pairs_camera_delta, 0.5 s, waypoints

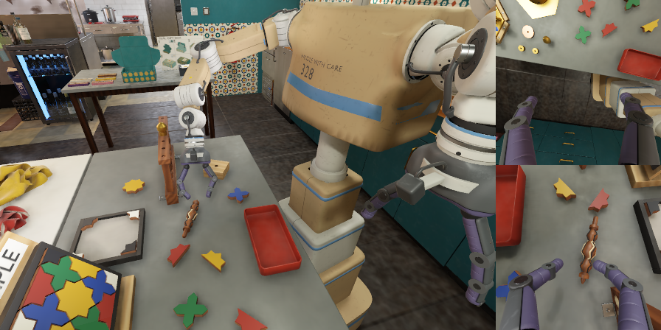R -157 92 810, 6 100 7, -99 6 -9, 47, tips 0 -32 146, 0 31 146. L 221 107 340, 0 83 56, -47 -49 73, 126, tips 0 75 146, 0 -74 147. Base. Camera 599, 0 -83 -56

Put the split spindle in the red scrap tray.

R: position x=-20 y=+51 z=-9 rotation rx=+0.0 ry=+8.4 rz=+6.5 thumb thumb_x=+0 thumb_y=+0 thumb_z=+0 index index_x=+0 index_y=+1 index_z=+0 | L: position x=+0 y=+1 z=+0 | base forward=+0 left=+0 turn_left=+0.0
